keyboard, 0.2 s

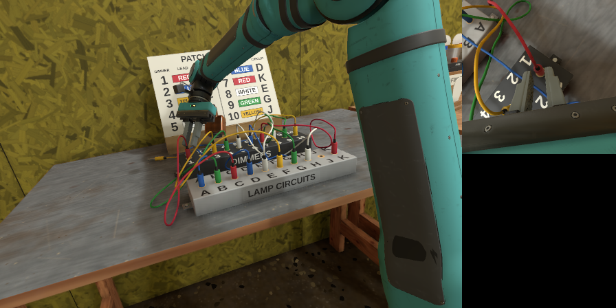R -147 225 702, -26 77 -58, -91 0 41, 18. Camera 312, -4 36 93, 99 11 0

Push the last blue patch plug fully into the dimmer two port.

> d7 r40 w10 i6 e4 l3
